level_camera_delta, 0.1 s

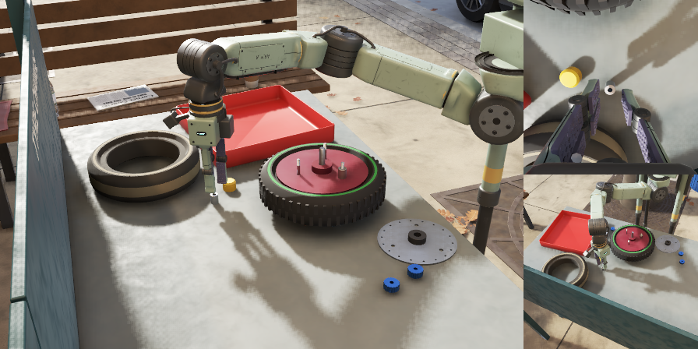R -119 612 1069, 0 100 0, -20 0 -98, 28. Camera 1547, -2 49 87, 100 4 0

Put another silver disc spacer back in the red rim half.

R499518500
